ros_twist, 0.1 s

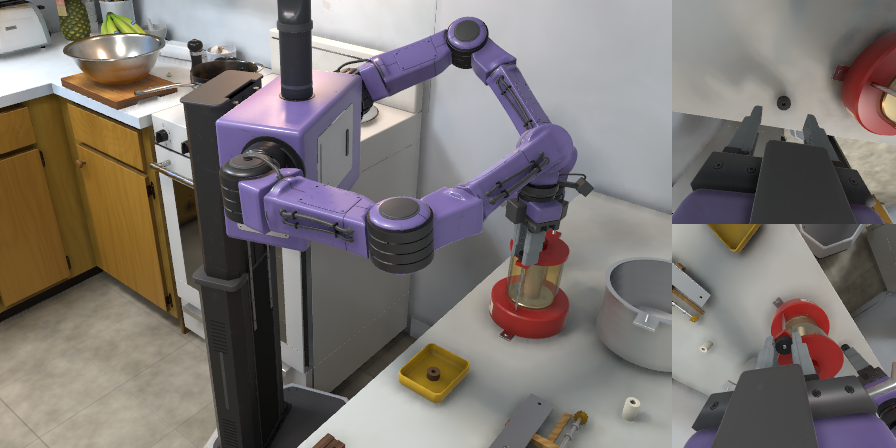R 514 -42 1005, 0 0 -100, -63 78 0, 24. L 532 196 890, 0 0 -100, -35 -94 0, 60. Base. Camera 528 -1101 1662, -29 81 -51, 94 34 0

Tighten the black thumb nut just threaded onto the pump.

right_twist: {linear: {x: 0.000, y: 0.000, z: 0.000}, angular: {x: 0.00, y: 0.00, z: -2.07}}
right_gripper: {position: 0.000}
left_twist: {linear: {x: 0.000, y: 0.000, z: 0.000}, angular: {x: 0.00, y: 0.00, z: 0.00}}
left_gripper: {position: 0.060}
cmd_vel: {linear: {x: 0.000, y: 0.000}, angular: {z: 0.00}}
